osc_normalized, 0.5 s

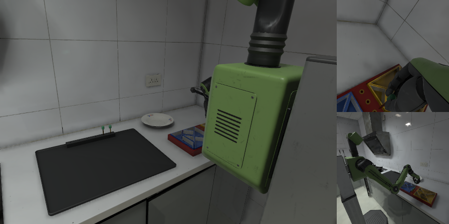R 526 -432 126, 0 0 -100, 43 -90 0, 6, tips 15 37 125, 24 58 125, 7 58 125, -10 43 56. Base. Camera -169 413 550, 72 -59 -36, -61 -79 6

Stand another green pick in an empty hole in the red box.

[0.004, 0.010, 0.004, 0.000, 0.000, 0.000, 1.00, 0.000, 0.000, 0.000, 0.000, 0.000, 0.000, 0.000, 0.000, 0.000, 0.000, 0.000, 0.000, 0.000, 0.000, -0.032]
